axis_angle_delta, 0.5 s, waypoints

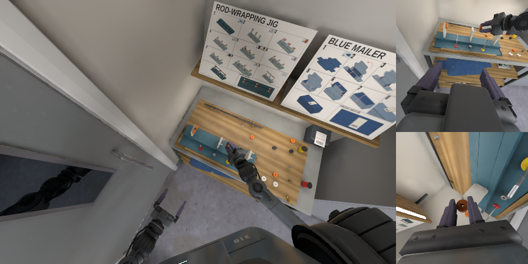R 372 -262 148, 84 -1 -55, -48 47 -74, 28. L 201 104 201, 60 -68 -42, -75 -66 0, 94. Base. Camera 213 -17 957, 34 -11 -93, -31 -95 0

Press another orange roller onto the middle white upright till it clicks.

right position: 2.0 -1.4 -2.1; rotation: -0.93 0.18 0.32 0.1; gripper: 1.7
base: 0.0 0.0 0.0
